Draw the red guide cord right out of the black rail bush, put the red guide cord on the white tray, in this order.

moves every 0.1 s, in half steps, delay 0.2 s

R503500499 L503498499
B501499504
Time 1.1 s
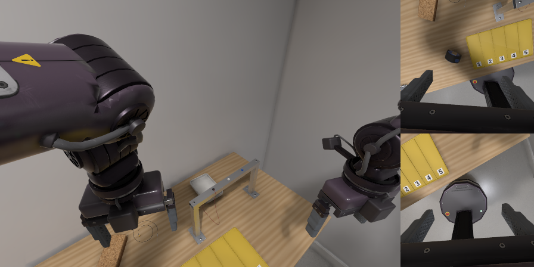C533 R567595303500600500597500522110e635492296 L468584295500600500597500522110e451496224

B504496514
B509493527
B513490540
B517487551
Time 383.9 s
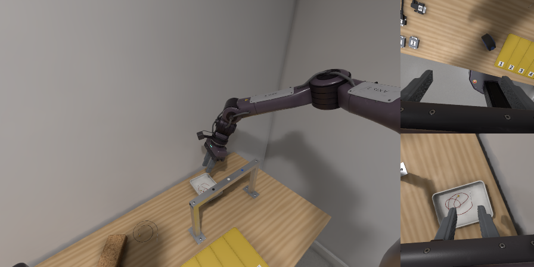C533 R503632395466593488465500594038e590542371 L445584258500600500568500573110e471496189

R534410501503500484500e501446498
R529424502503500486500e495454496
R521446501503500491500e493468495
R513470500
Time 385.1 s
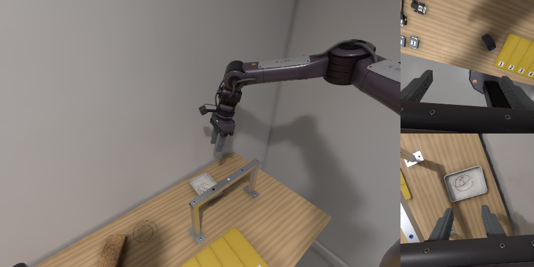C533 R510611395477597492465500594045e593528371 L445584257500600500568500573110e471496189

hold
hold
hold
hold
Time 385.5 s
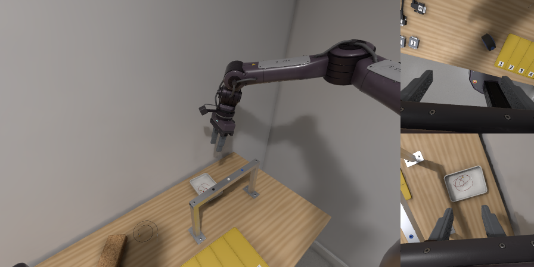C533 R510612395477597492465500594045e593528371 L445584258500600500568500573110e471496189

hold
hold
hold
hold
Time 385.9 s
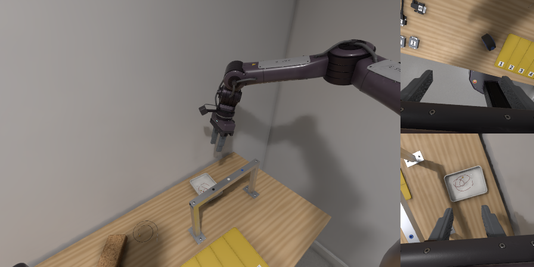C533 R510612395477597492465500594045e593528371 L445584258500600500568500573110e471496189

hold
hold
hold
hold
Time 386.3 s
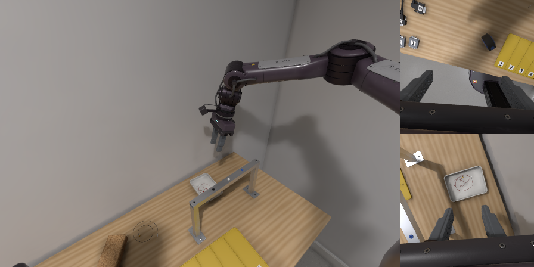C533 R510612395477597492465500594045e593528371 L445584258500600500568500573110e471496189

hold
hold
hold
hold
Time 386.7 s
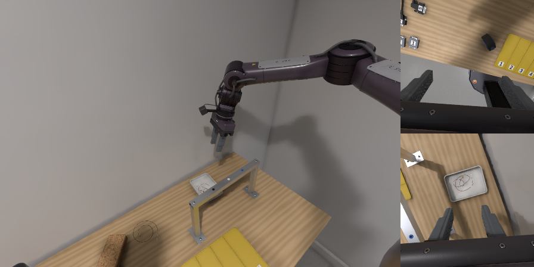C533 R510611395477597492465500594045e593528371 L445584258500600500568500573110e471496189

hold
hold
hold
hold
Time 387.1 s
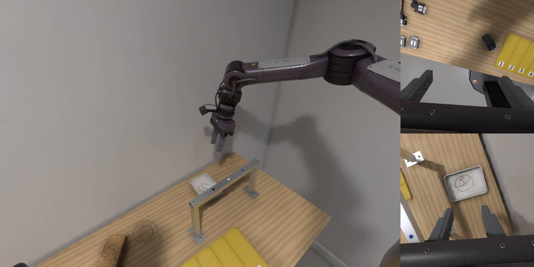C533 R510611395477597492465500594045e593528371 L445584258500600500568500573110e471496189

hold
hold
hold
hold
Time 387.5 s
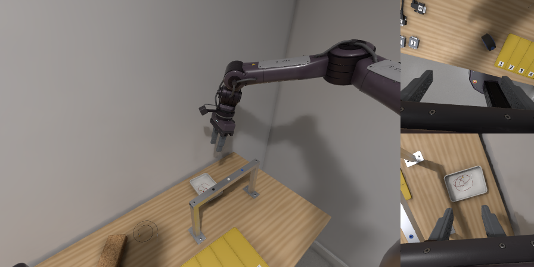C533 R510612395477597492465500594045e593528371 L445584258500600500568500573110e471496189

hold
hold
hold
hold
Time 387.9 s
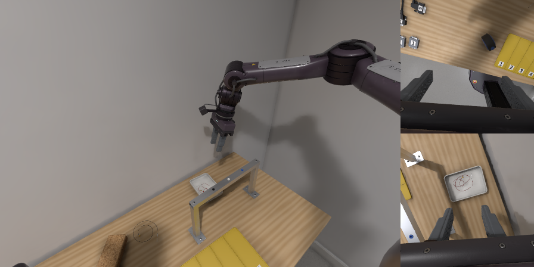C533 R510612395477597492465500594045e593528371 L445584258500600500568500573110e471496189

hold
hold
hold
hold
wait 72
done
